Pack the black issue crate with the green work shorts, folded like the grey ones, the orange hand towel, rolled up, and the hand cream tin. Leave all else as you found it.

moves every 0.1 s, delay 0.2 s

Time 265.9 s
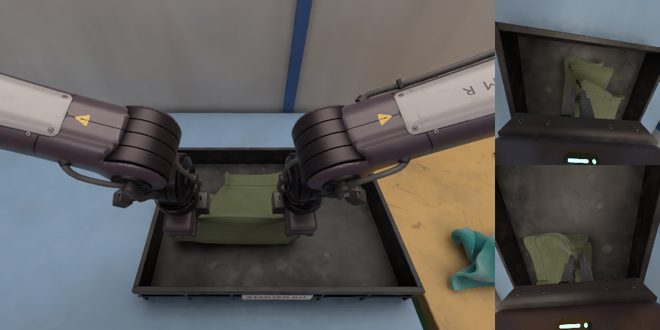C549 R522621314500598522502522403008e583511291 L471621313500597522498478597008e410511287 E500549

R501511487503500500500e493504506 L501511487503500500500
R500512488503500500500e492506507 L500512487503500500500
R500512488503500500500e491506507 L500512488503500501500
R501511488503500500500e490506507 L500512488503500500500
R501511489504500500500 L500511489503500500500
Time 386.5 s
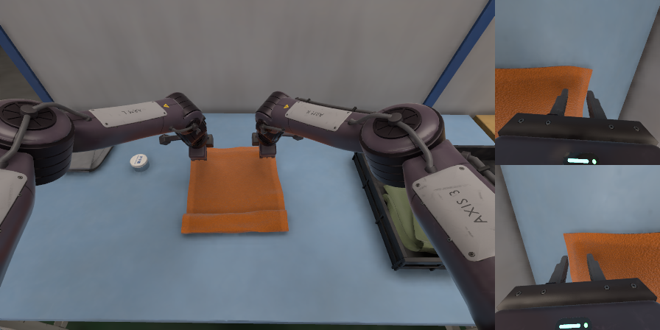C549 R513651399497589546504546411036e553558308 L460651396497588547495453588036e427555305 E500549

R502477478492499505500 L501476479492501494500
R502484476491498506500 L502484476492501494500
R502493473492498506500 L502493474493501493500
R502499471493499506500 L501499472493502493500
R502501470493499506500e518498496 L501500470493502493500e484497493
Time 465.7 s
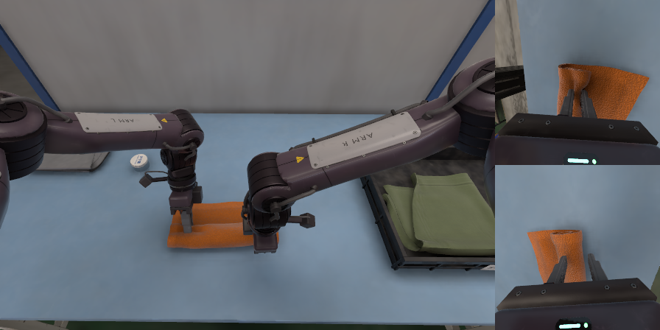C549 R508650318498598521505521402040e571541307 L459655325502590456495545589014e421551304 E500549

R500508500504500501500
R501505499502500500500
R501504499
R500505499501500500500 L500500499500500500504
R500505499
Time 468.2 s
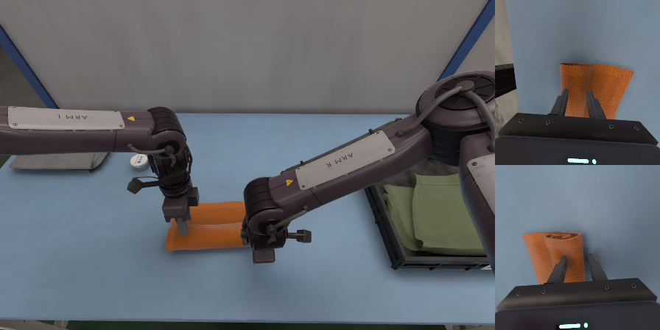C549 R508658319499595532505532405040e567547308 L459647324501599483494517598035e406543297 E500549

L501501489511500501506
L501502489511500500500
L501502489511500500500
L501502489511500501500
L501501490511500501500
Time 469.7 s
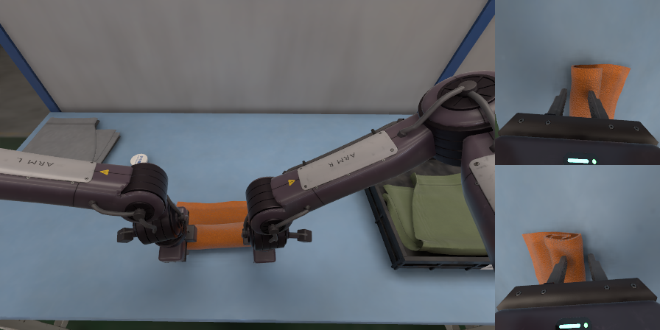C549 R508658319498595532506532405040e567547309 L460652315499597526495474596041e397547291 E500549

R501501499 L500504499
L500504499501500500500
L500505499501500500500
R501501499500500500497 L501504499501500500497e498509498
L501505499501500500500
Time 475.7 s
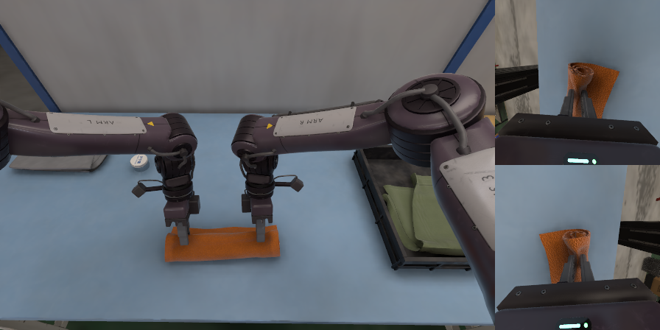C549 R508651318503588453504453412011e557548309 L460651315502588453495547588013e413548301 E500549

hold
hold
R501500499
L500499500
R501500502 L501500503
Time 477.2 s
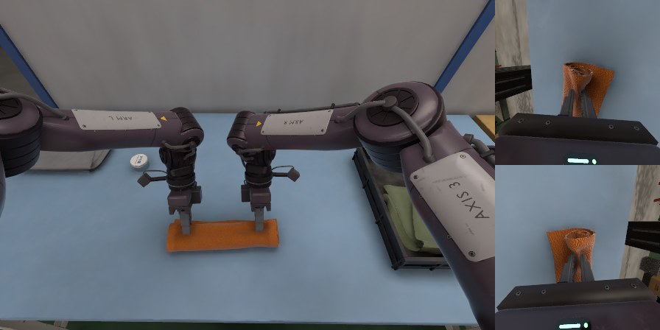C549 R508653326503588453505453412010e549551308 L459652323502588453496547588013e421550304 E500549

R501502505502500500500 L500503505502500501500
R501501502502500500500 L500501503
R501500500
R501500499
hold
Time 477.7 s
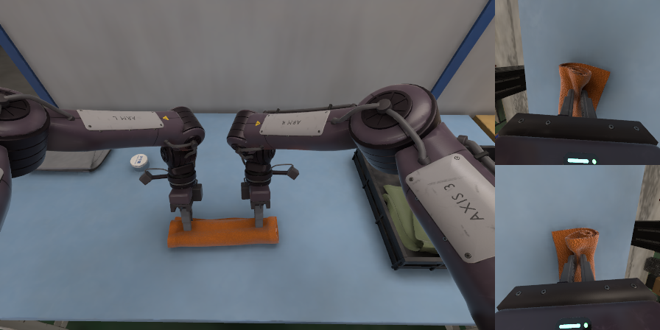C549 R507654329503589455505455411011e547552308 L459654326502589455495545589013e422550305 E500549

L501499499501500500507
L501500499
L500500498501500499511
L500500498
L500500498
hold
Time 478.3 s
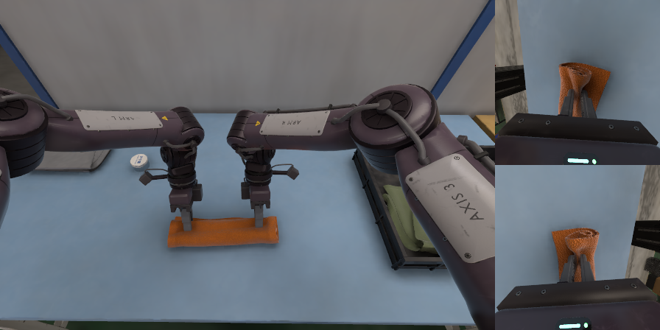C549 R507654329503590455505455411011e547552308 L459654326503590456495544590013e421550304 E500549

L501500499500500500504
L501497499501500500500
L501493499502500500504
L500491499
L501491498501500500504
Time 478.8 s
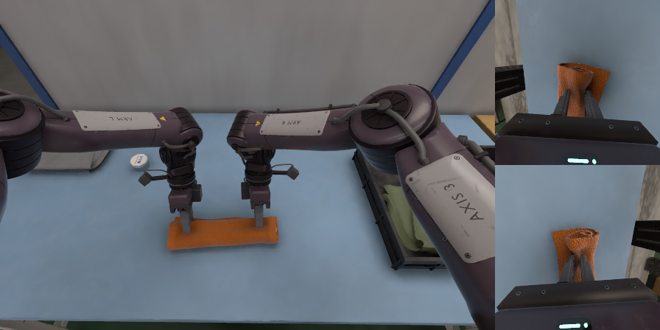C549 R507654329503589455505455411011e547552308 L459654326503590456496544590028e421550304 E500549

L501492499502500501500
L501491499502499501504
L501489498503500500500
L500487498505500500500
L500485497506500500500
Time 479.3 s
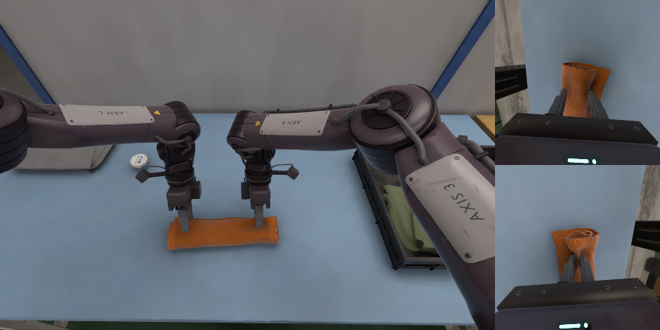C549 R507654329503590455505455411011e547552308 L459649326503591460495541591040e418547303 E500549

L501485497506500500503
L500489500504502501500
L498492504502504501503e504491501
L496492507502506500500
L494489510503508500500
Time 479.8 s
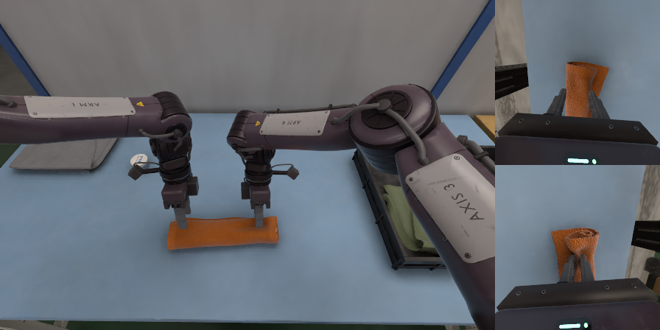C549 R508654329503590456505455411011e548552309 L459643326502595468496532595043e412543300 E500549

L491487512504510501500
L490487513504512501505
L489490514504513501500
L489494515505513501503
L488497516505512501500
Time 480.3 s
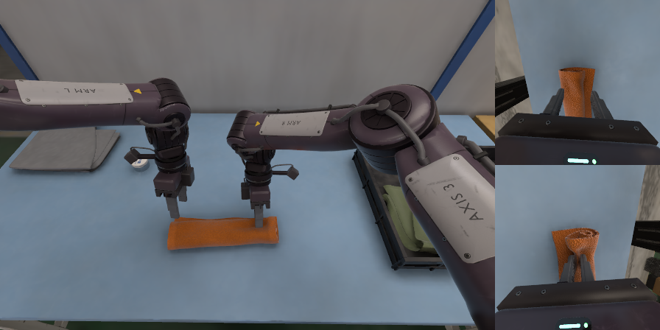C549 R507654329503590455505455411011e547552308 L455637332496597474512526596051e413537299 E500549

L488499515504512501500
L488499515504512501500
L487499516505511501505
L487500516505511500500
L487500515504512500503
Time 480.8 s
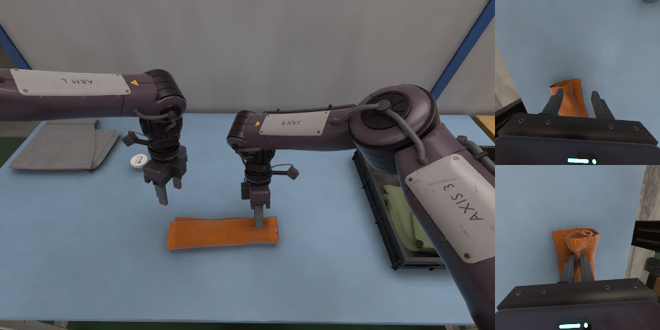C549 R507654329503590455505455411011e547552308 L448636341490598484534519592054e414534299 E500549

L487500515504512501500
L487499516505512501500
L487500516505512501500
L486500516505512501505e497505500
L485500515504512501500e493509499
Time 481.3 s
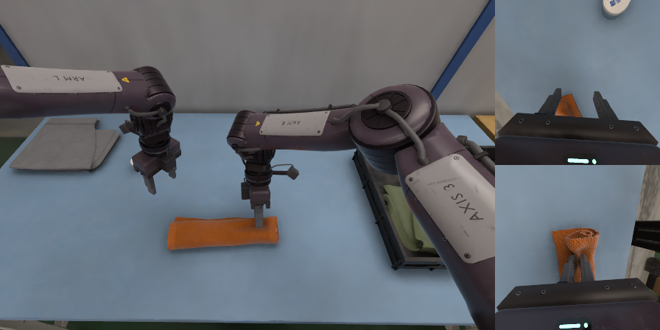C549 R508654329503590455505455411011e547552308 L440636350487599495554512583062e413532298 E500549

L485500515504511501503e493510499
L486501516505511501500e494508499
L485501516505512501500e494508499
L485500516505512500500e492509498
L485501516504512500505e492512498
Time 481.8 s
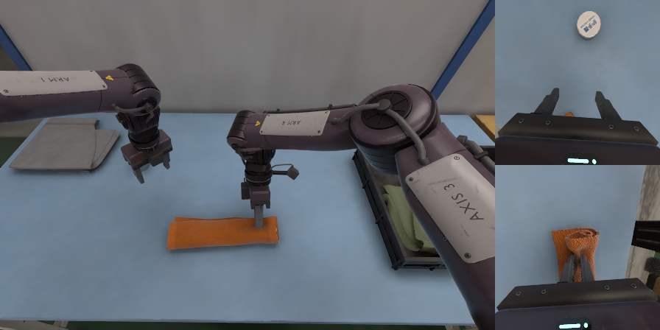C549 R508654329503590456505455411011e548552308 L431637360485599506571507570070e409535297 E500549

L484502516504512501500
L484502517505511501503
L484503516505511501500
L483503516505512501500e494511498
L482503516504512501500e494513498
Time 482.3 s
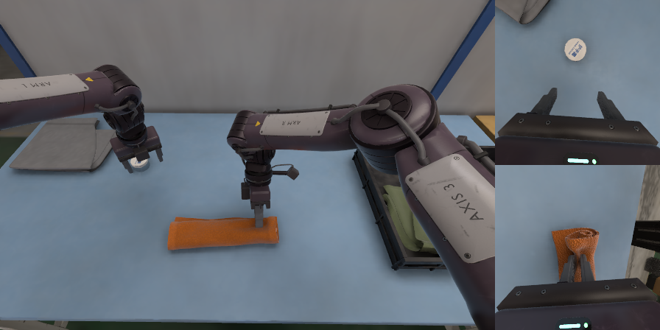C549 R508654329503590456505455411011e548552308 L422638369487598517585502552078e404539295 E500549

L483503516504512500505e496511499
L484503514504511500500e498509500
L487503512504509501503
L490502509503506501500
L493501505502505500500
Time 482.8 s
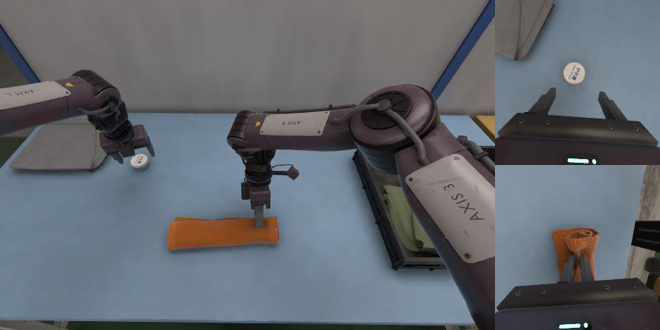C549 R508654329503590456505455411011e548552308 L412641379491596527595500531083e401543293 E500549

L497500502
L499499500
hold
hold
hold
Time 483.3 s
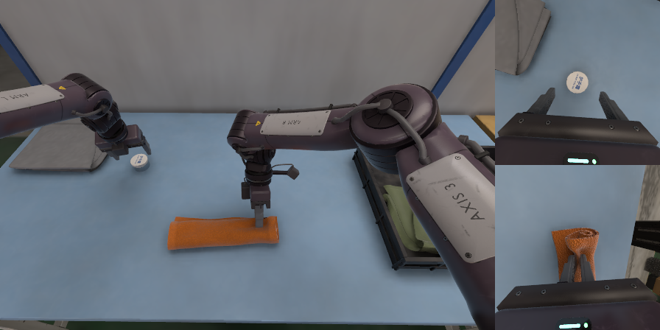C549 R508654329503590456505455411011e548552308 L408642382493595531597499524086e400544293 E500549

hold
L502498498
hold
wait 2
R501500498500500500508 L501501499
R501500498500500500513 L500503500
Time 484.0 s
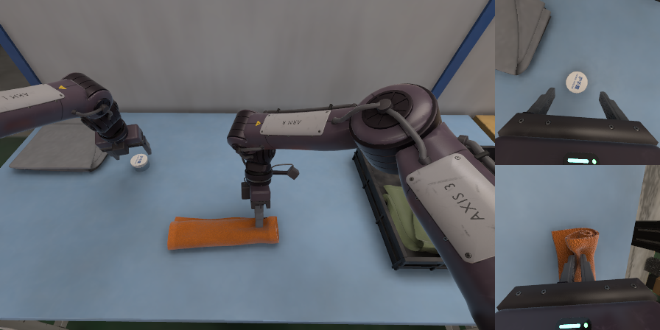C549 R508654329503590456505455411011e548552308 L409641382493595531597499524086e400544293 E500549

L500506501
R501500498501500500517 L500508502
R501497498 L500510502
R501493499502500501504 L500511503500500501500
R501492499 L499512503
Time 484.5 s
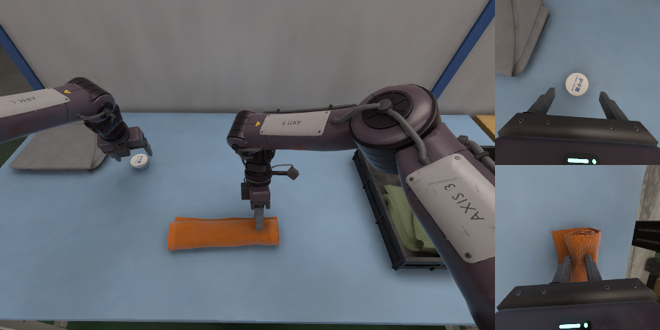C549 R508654328503590456505456410028e548552308 L408645383493595531597499524086e401546294 E500549

R502492498502500500504 L499511503
R501492498 L499511502
R501491498502500500504 L499511502500500500497
R501488498504500500500 L500512503
R502486497505500500500 L500511503
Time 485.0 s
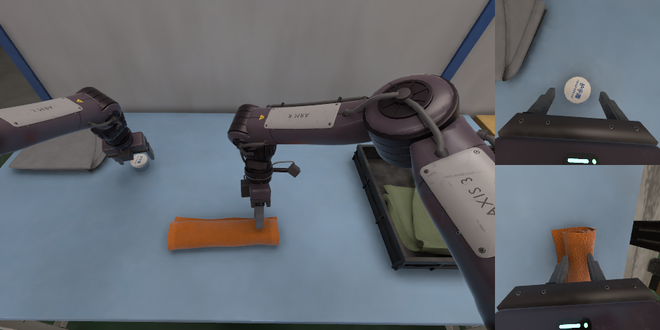C549 R507650329503591459505459409040e551549308 L407652385492595530597500524086e405551296 E500549

R502486497505500501500 L500510502501500501497
R501487497505500501506 L500508502
R499491497504500500500 L499506501500500500497
R495496497503500500508 L500504500
R491500496504500500500 L500502499500500500497
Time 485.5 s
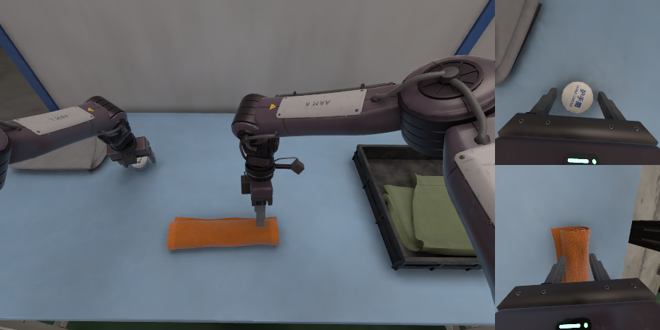C549 R507643328502595468505467406046e558543308 L406658388492595531597500524077e408556299 E500549

R488500496505500501508
R488500496505500501500 L500498498500500501497
R488499496506500500508
R487499496506500500500 L501498498501500500497
R487499497505500500507 L501498498
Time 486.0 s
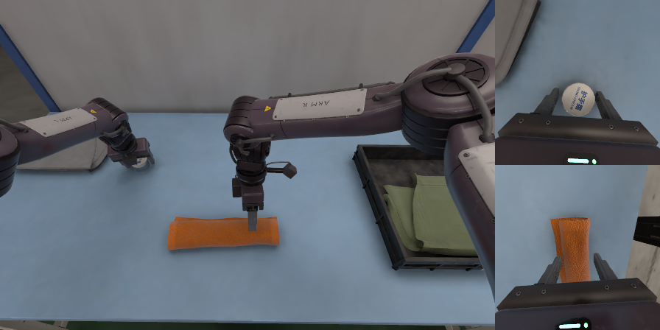C549 R502643327501597476505476403068e559542308 L406659388492595530597501524071e410558299 E500549

R487500496505500500500 L501498498500500500497
R487499496506500501508
R488499496506500501500 L501499498500500500497
R489499497505500500508e491498500
R488499497505500500500e489497499 L501499498500500500497e505507501
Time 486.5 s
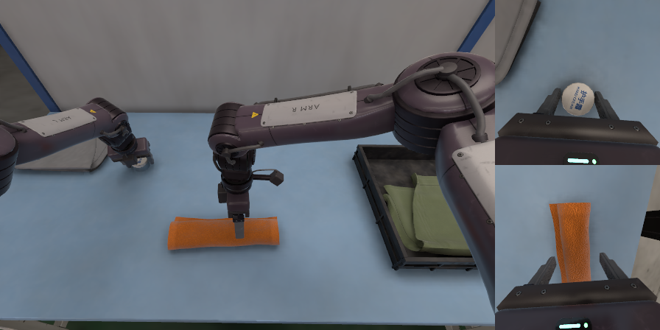C549 R494643325501599486506486401084e556542308 L407659388492595531597500524062e410558299 E500549

R487499496506500501507 Le504509501
R487500496506500501500 L500499498500500500497
R488499497505500500500
R491499497504500500500 L501498498500500501497
R494499498503500500500
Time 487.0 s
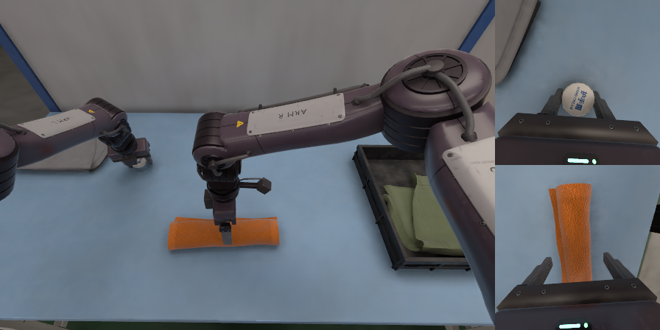C549 R486643324500600497506497400099e552541308 L406660388492595531597500524056e409559299 E500549

R498499498 L502499498500500500497
hold
hold
R501499499
hold
R501502499501500501497 L501497498
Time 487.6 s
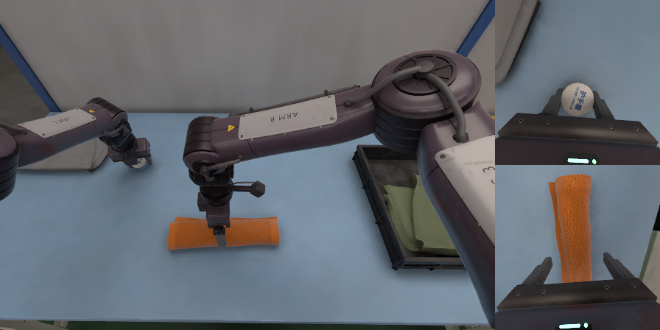C549 R484643324501600500506500400099e549541308 L407660388492595531597500524054e410559299 E500549

R501508499 L501495498
R501512498501500500500 L500492498
R500513498502500500500 L500490498
R501513499503500501500 L500487498
R502513499502500501497 L501484498
R502512498501500500500 L502483498
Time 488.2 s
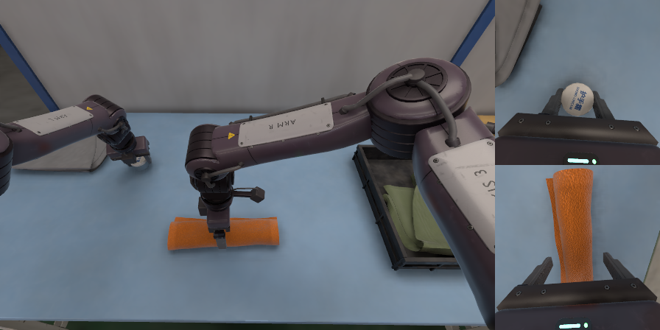C549 R484648323500600502506502400096e548544308 L406657388492595530597501524054e409557298 E500549

R500510499502500500500 L502483498
R500508499 L501483499
R501508499501500500500 L500483498
R501508499501500500497 L501484498
R501508499 L501485498
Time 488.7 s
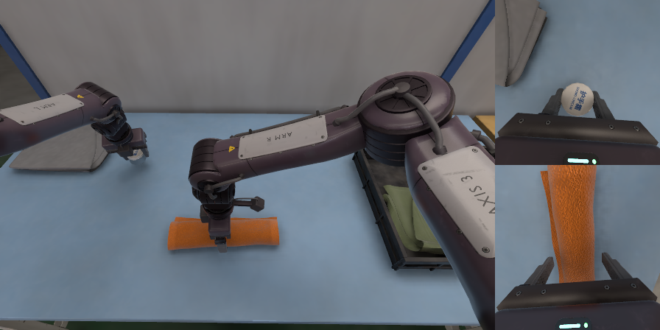C549 R484654323499600505506505400093e548548308 L407649388492595531597501524054e406553297 E500549

R501508499501500500497 L503485497
R501509499e495503500 L504486495
R501507499501500501497 L506486493
R501502499502500501500 L507487491
R502499498502500500497 L510487491
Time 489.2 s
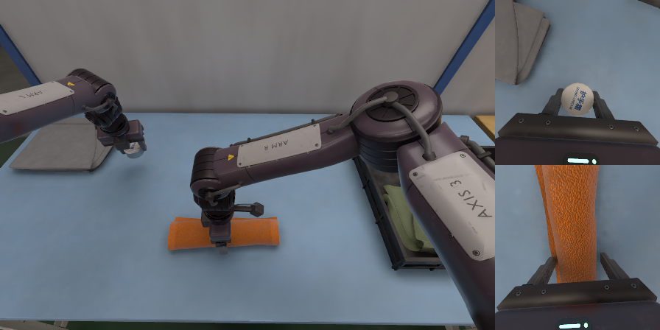C549 R484659323500600506506506400087e546550308 L407641387492595531597500524054e404548296 E500549

L511488489
R501499499501500500497 L511489488
L512490488
R501500499501500500497 L510491489
R501500500 L510492491
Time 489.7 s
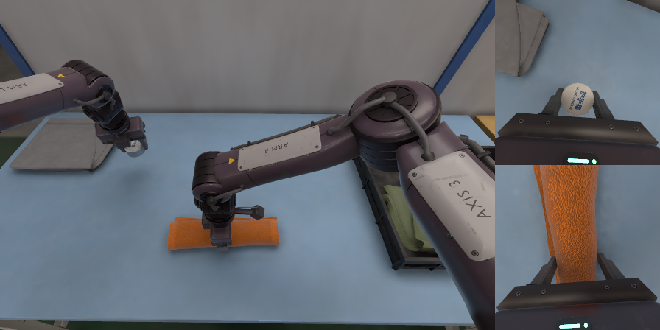C549 R484660323499600509506509401078e546550308 L412635383492595531597500524054e400544293 E500549

R501499501501500500497 L508495492e501496500
R501499501 L506496493e502496501
R501499501501500500497 L504496495
R501499501 L502498497
R501499501502500501497
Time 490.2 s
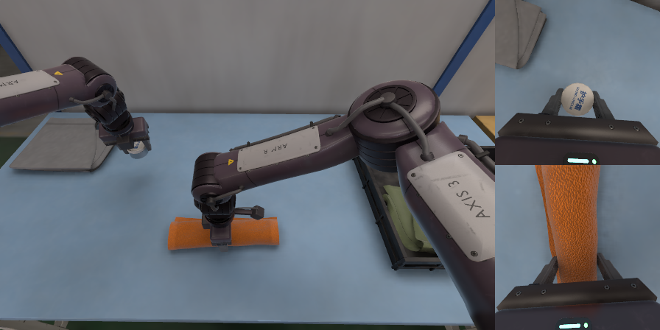C549 R484660324499599510506510401072e546550308 L416632379492595531597500524054e398541291 E500549

R501499501
R501499501501500500497
R501499501501500500500
R501500501501500500497
R501500501501500500500
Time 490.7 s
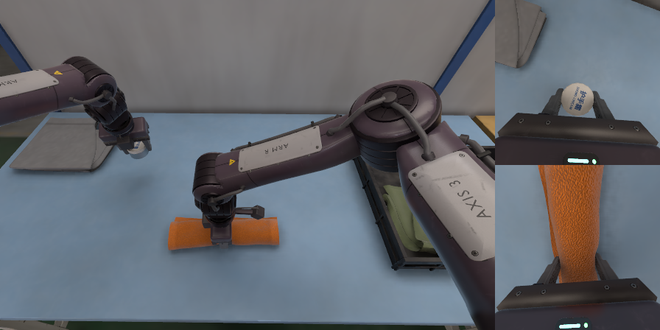C549 R484660325499599512506512401064e546550308 L417632378492595530597501524054e398541291 E500549

R501499501501500500497
R501499500
R501499499501500500497
hold
R501499499500500500497
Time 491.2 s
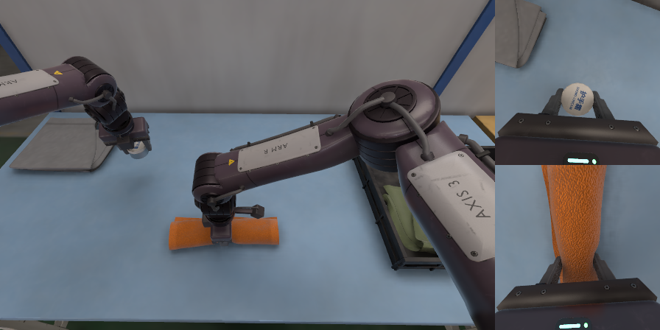C549 R484660326499599514506514401058e546550308 L417632378492595530597501524054e398541291 E500549

hold
R501500499500500500497
hold
R501500499500500500497
hold
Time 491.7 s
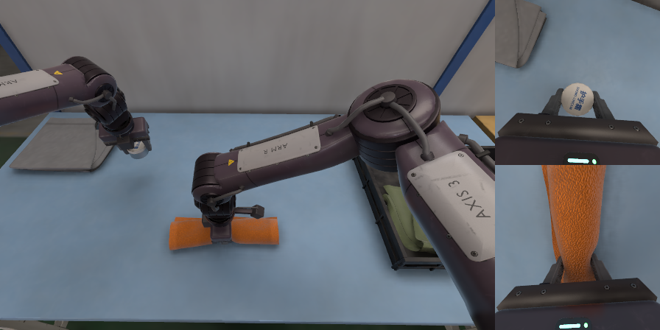C549 R484660326499599514506514401049e546550308 L417632378492595530597501524054e398541291 E500549

R501499499500500500497
hold
R501499499500500500497
R501500499
R501500499500500501497
